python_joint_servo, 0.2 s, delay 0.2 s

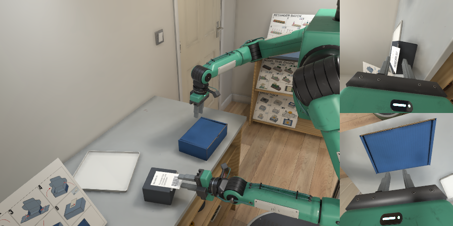R joints 66 21 -84 95 62 -88 75, 567 -25 976, 9 -1 -100, 3 100 0, 35. L joints -31 6 8 115 13 -6 89, 451 341 900, 98 6 -21, -20 -5 -98, 34. Torso joints 788. Base. Camera 59 956 1649, 49 -71 -52, -85 -53 -7
right.servo_j([1.154, 0.362, -1.461, 1.658, 1.088, -1.539, 1.307])
right.gripper.move(0.035)
left.servo_j([-0.547, 0.112, 0.133, 2.011, 0.219, -0.110, 1.553])
left.gripper.move(0.034)
torso.move(0.788)
base.move(0.000, 0.000, 0.000)

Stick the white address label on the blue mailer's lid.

left.servo_j([-0.535, 0.117, 0.136, 2.010, 0.224, -0.123, 1.554])
left.gripper.move(0.003)
